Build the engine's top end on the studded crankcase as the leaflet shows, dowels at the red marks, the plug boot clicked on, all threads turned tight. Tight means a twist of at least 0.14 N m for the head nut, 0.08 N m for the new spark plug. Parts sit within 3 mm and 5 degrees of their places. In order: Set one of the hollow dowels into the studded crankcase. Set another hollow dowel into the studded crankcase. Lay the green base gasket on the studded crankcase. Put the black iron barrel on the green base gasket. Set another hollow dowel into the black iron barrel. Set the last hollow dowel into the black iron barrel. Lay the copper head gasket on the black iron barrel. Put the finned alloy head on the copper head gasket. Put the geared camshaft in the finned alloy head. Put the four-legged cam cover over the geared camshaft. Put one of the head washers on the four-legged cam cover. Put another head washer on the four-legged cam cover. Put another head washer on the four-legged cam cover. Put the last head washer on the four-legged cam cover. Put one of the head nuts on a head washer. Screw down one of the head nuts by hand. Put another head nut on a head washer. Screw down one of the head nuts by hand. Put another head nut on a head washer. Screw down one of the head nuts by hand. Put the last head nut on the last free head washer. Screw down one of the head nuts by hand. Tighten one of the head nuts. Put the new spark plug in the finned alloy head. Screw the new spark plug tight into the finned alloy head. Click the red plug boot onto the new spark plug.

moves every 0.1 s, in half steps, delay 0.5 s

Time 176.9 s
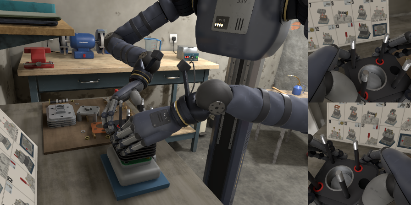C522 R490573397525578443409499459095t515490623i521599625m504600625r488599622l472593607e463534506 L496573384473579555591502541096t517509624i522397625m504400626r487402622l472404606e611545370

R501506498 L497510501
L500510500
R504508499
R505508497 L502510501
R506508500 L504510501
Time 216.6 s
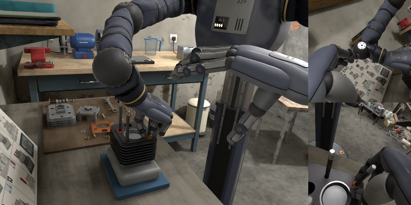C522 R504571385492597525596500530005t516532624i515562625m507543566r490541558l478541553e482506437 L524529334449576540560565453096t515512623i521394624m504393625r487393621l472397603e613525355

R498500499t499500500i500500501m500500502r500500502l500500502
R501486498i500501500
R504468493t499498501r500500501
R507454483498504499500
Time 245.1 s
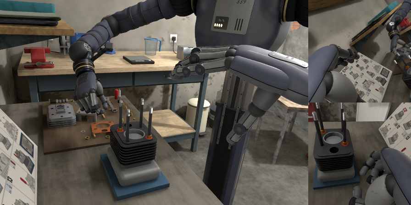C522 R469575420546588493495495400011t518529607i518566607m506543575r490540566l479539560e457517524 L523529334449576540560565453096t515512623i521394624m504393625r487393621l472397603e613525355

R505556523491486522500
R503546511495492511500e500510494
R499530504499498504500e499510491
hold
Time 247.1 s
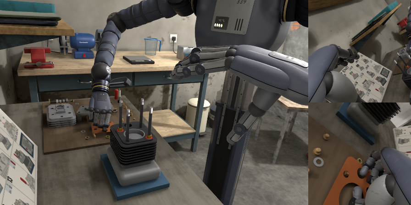C522 R463602440492598484530487405012t518528607i518566607m506543575r490540566l479539560e461515537 L524529334449576540560565453096t515512623i521394624m504393625r487393621l472397603e613525355

hold
Rt500502500i501495500
Rt500503500i500495500
Rt500499500i500499500
Rt500502498i500497498m500500499r500500499l500500499
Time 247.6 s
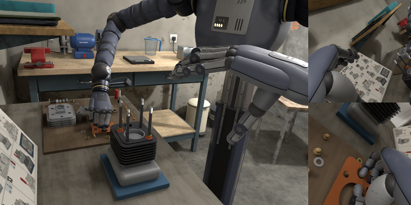C522 R463602440492598484530487405005t518532607i518562608m506543574r490540566l479539560e461515537 L524529334449576540560565453096t515512623i521394624m504393625r487393621l472397603e613525355

Rt501505496i501495496m500500497r500500497l501500497
Rt501507496i501493496
Rm500500497r500500497l501501497
Rt501508496i502492496m500500497r500500497l501501497
Rm500500497
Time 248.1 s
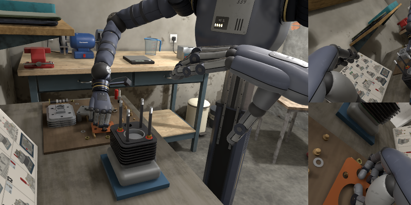C522 R463602440492598484530487405002t517533607i518557608m506543574r490540566l479539560e461515537 L524529334449576540560565453096t515512623i521394624m504393625r487393621l472397603e613525355

Rm500500497r500500497l500500498
hold
Rm500500497r500501497l500500498
R500492500500502500500
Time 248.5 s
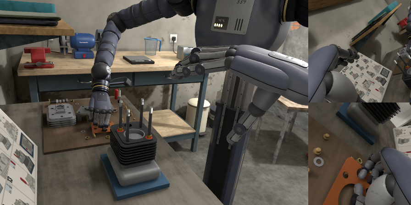C522 R463602440492598484530487405002t518533607i518557608m507543571r490540562l479540556e461515537 L524529334449576540560565453096t515512623i521394624m504393625r487393621l472397603e613525355

R499474497500504500500m500500497l500501498
R495454490500510500500m500501497r499501498
R490438480500520500500
R486432471502528501500
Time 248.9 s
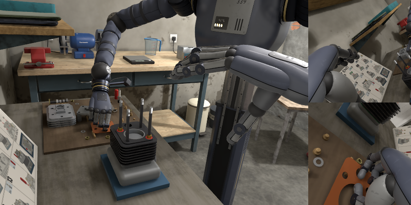C522 R463602440492598484530487405002t518533607i520557608m507543568r490540559l479540554e461515537 L524529334449576540560565453096t515512623i521394624m504393625r487393621l472397603e613525355

R484430466502534501500m500501499r500502499l500501499
R489428461502538501500
R495428461502538501500
R504430459502538501500
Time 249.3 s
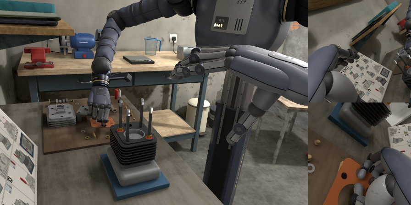C522 R462597439491598485526487404002t518533607i520557608m507544564r490541557l479541552e461513538 L523529334449576540560565453096t515512623i521394624m504393625r487393621l472397603e613525355

R513432458502540501500
R524434457502542501500
R533438454502542501500
R540446452503542499500
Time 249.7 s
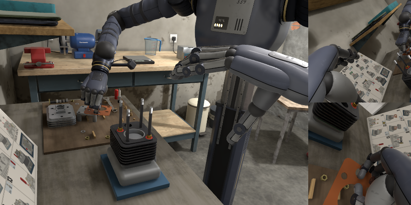C522 R459579431487599489499489401003t518533607i520557608m507545562r490543556l478542550e461514538 L523529334449576540560565453096t515512623i521394624m504393625r487393621l472397603e613525355

R545452449503544499500e505552382
R550458448503544499500e512544368
R552462447503544499500
R551468451504542499500
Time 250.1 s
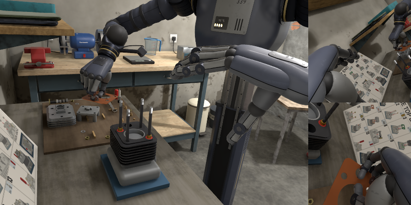C522 R462565422484599495469490405003t518533607i520557608m507545562r490543556l478542550e460522529 L523529334449576540560565453096t515512623i521394624m504393625r487393621l472397603e613525355

R545476457504538499500
R541480463503534499500e502464400
R535484469503530499500e456390413
R522486477502530501500e448358425
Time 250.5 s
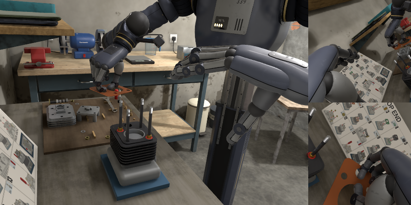C522 R472554411485599500440491421003t518533607i520557608m507545562r490543556l478542550e462533505 L523529334449576540560564453096t515512623i521394624m504393625r487393621l472397603e613525355

R516490482503532499500e471372432
R519490481501534496500e494386431
R521490481501542496500e509394430
R521490481501546496500e524404430
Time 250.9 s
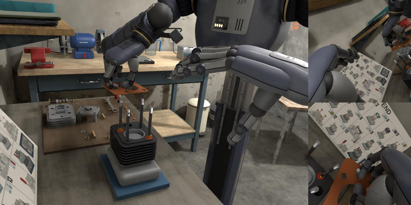C522 R482549402487599506420493440003t518533607i520557608m507545562r490543556l478542550e466534480 L524529333449576540560565453096t515512623i521394624m504393625r487393621l472397603e613525355

R517492484501548498500e529422440
R512494487501548498500e533446449
R509496490501548496500e530458459
R509498492501548496500e530464465 Le500500500
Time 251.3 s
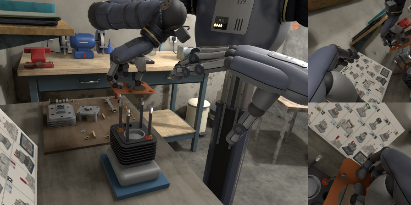C522 R485547398489599510408493462003t518533607i520557608m507545562r490543556l478542550e459506464 L523529334449576540560565453096t515512623i521394624m504393625r487393621l472397603e613525355

R506502494501548498500e529476469
R504502495501548498500e525482474
R505504497499546497500e521482479
R503504499499546497500e517482484
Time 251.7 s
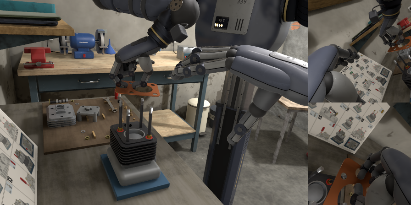C522 R489546395495599513400495498003t518533607i520557608m507545562r490543556l478542550e464489451 L524529333449576540560565453096t515512623i521394624m504393625r487393621l472397603e613525355

R502504501499548497500e517478486
R502504501499548497500e520474483
R503502499499546497500e519474485
R503502499499546497500e516476490
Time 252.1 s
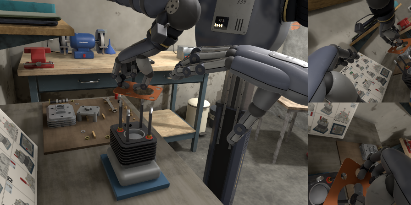C522 R491546394502599514406497534003t518533607i520557608m507545562r490543556l478542550e470483444 L524529333449576540560565453096t515512623i521394624m504393625r487393621l472397603e613525355

R503504499499544497500e516478490
R502508501499536497500e514484490
R502518501501524498500e511496493
R500518500500512500500e506504495
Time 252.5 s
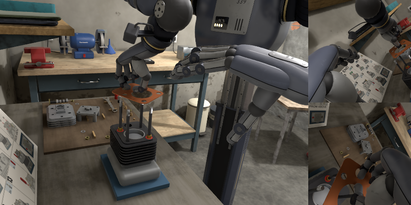C522 R491547394508599511424498565003t518533607i520557608m507545562r490543556l478542550e474478440 L523529334449576540560565453096t515512623i521394624m504393625r487393621l472397603e613525355

R500510500500504500500e500506500
R499502502
hold
hold
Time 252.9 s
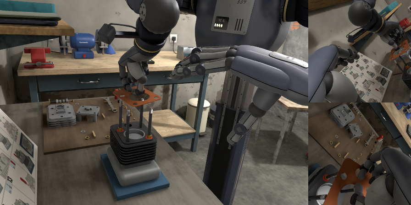C522 R492549393512599508447500585003t518533607i520557608m507545562r490543556l478542550e478474438 L524529334449576540560565453096t515512623i521394624m504393625r487393621l472397603e613525355

hold
R502502501497500503500
R504506501496500507500e504488501
R504508501495500509500e521464492
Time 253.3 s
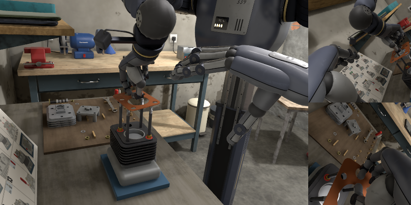C522 R492551393512599507450500587003t518533607i520557608m507545562r490543556l478542550e478475437 L524529333449576540560565453096t515512623i521394624m504393625r487393621l472397603e613525355

R503508503495500509500e533450487
R501508503496500507500e526464491
R500508500497500503500t501506497i500494497e513488493
Rt500502499i500498499
R497502501t500499500i500501500
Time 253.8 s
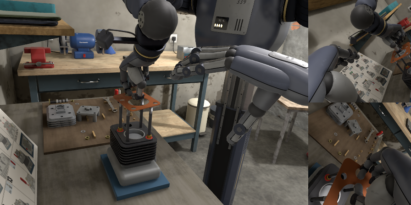C522 R492552393510599506450500587003t518533607i520557608m507545562r490543556l478542550e479474437 L523529334449576540560565453096t515512623i521394624m504393625r487393621l472397603e613525355

Rt500497500i501502500
Rt500496502i500504500
Rt500497500i500506500m500499503r500499502l500499501
Rt500500499i499504500m500499506r500496503l501498505
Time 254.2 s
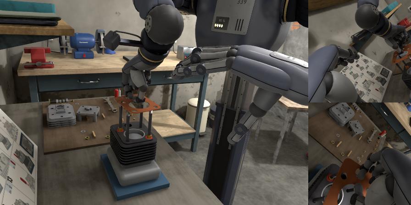C522 R493554393505600503450500587003t518533607i519557608m507545562r490543556l478542550e484467435 L524529334449576540560565453096t515512623i521394624m504393625r487393621l472397603e613525355

Ri499502500r500499505l500499504
Rm500500506r500499504l501498504
Rt499500500i499500500m500500506r500501505l501499504
Rm500499505r500499505l501499504
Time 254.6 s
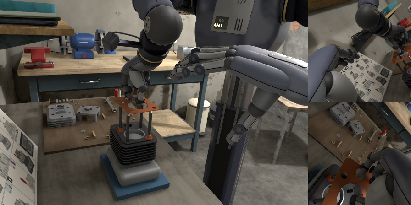C522 R492554394505600503450500587005t518531607i520558608m507545562r490543556l478542550e484467435 L523529334449576540560565453096t515512623i521394624m504393625r487393621l472397603e613525355

hold
Rr500500502
R500498500r500500501l500500501
R500488500
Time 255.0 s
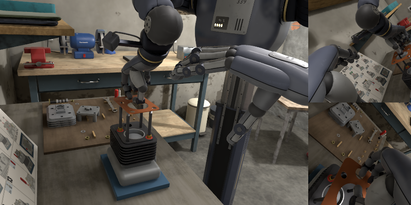C522 R492554393505600503450500587008t518530606i519563608m507544569r490541560l478540555e484467435 L523529334449576540560565453096t515512623i521394624m504393625r487393621l472397603e613525355

R500478500
R499476502
R499482502
R500490500
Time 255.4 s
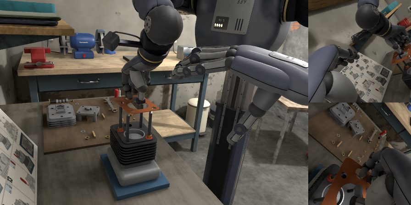C522 R492554393505600503450500587008t517530607i518563608m507543574r490540565l479539559e484467435 L524529334449576540560565453096t515512623i521394624m504393625r487393621l472397603e613525355

R500496500
hold
hold
R500490500
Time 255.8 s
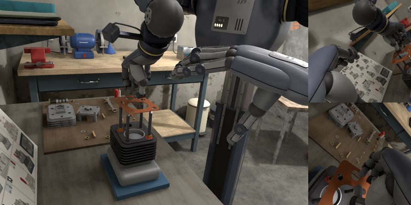C522 R492551393505600502450500586008t517530607i518563608m507543574r490540566l479539560e483465436 L524529334449576540560565453096t515512623i521394624m504393625r487393621l472397603e613525355

R500482500
R500486500
hold
hold
Ri500501500
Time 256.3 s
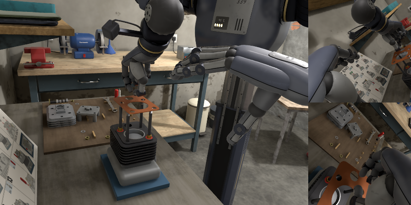C522 R492549393505600503450500587008t517530607i518563608m507543574r490540566l479539560e483464436 L524529334449576540560565453096t515512623i521394624m504393625r487393621l472397603e613525355

Rt501497504i499505506
R501500503t501486514i497517515
Rt501472518i497532516
Rt500467512i499535508
Rt498472503
Rt497485498
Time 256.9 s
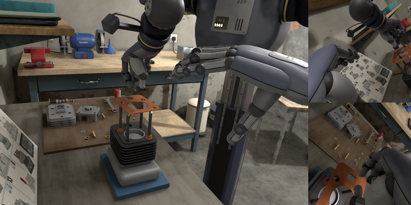C522 R492547393505600503450500587008t517530607i518563608m507543574r490540566l479539560e483463437 L524529334449576540560565453096t515512623i521394624m504393625r487393621l472397603e613525355

Rt497493498i500502499
hold
hold
hold
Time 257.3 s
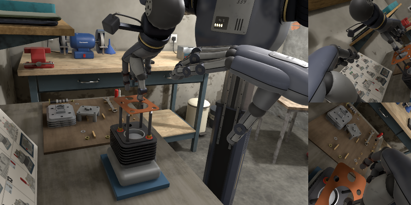C522 R492547394505600503450500587051t518504625i514596626m507543574r490540566l479539560e483463437 L524529334449576540560565453096t515512623i521394624m504393625r487393621l472397603e613525355

hold
hold
hold
hold
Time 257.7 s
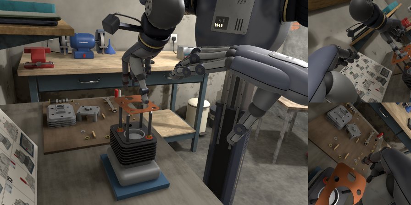C522 R492547393505600503450500587070t515488623i515602625m507543574r490540566l479539560e483463437 L524529334449576540560565453096t515512623i521394624m504393625r487393621l472397603e613525355

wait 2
R500496500499492504500e491510503
R502494501496480507500t500501501
R502490501493466510500e492486512
R502486501489456513500i500503499e498470514
R503484503485450514500
R503486503483446514500t500501500
R503488503484444512500e474484530
